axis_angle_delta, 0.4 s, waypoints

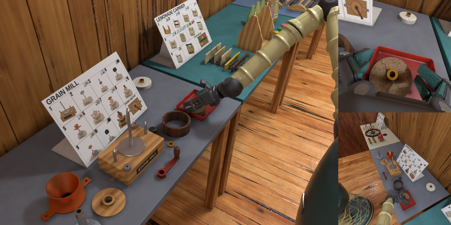R 663 -493 39, 75 -17 -64, -27 -96 -6, 111. Base. Camera 398 615 903, 25 -73 -63, -95 -33 0

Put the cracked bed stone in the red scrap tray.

position: 0.4 -0.4 3.7; rotation: -0.89 0.35 0.28 3.6; gripper: 11.1
base: 0.0 0.0 0.0
